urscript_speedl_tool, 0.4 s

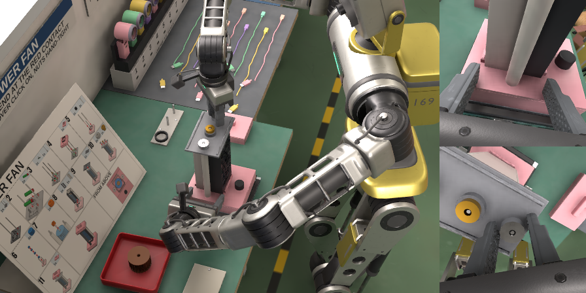R -55 1220 1200, 0 100 0, -42 0 91, 33. L -89 1400 1096, 29 41 87, 95 0 -32, 73. Base. Camera 1459, -3 74 67, 100 4 0

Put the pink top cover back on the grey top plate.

speedl(in_tool([-0.001, 0.000, -0.002, 0.00, 0.00, -0.25]), a=5) # right
rq_move(180) # right
speedl(in_tool([0.000, 0.000, 0.000, 0.00, 0.00, 0.00]), a=5) # left
rq_move(87) # left
set_base([0.000, 0.000, 0.000])
